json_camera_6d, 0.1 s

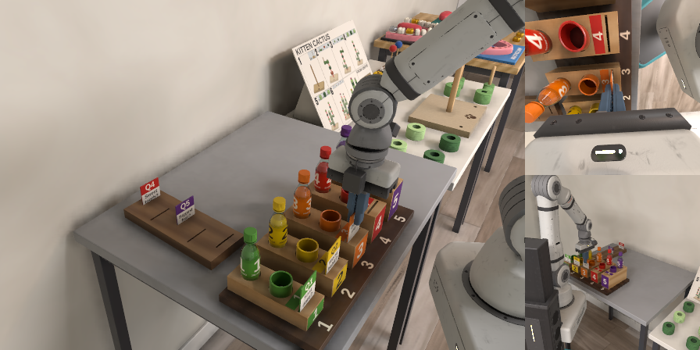R 169 74 843, -2 84 54, 82 32 -47, 2. Base. Camera 1417, 1 -84 -54
{"arm": {"position": [0.169, 0.074, 0.843], "rotation": [0.568, -0.437, 0.697, 0.823, 0.320, -0.470], "gripper": 0.002}, "base": [0.000, 0.000, 0.000]}

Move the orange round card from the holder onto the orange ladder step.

{"arm": {"position": [0.170, 0.078, 0.845], "rotation": [0.561, -0.440, 0.702, 0.828, 0.316, -0.463], "gripper": 0.017}, "base": [0.000, 0.000, 0.000]}
